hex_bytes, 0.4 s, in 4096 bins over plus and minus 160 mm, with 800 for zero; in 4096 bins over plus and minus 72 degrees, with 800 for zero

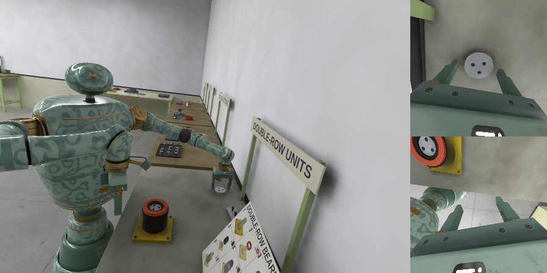R -225 425 568, 0 100 0, 43 0 -90, 75. L 172 633 1090, 0 100 -1, -98 0 -18, 87. Base. Camera 667, 4 29 96, 99 -13 0

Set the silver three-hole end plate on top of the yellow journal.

80080080080080080050E7FF7F7862800800800358800800800
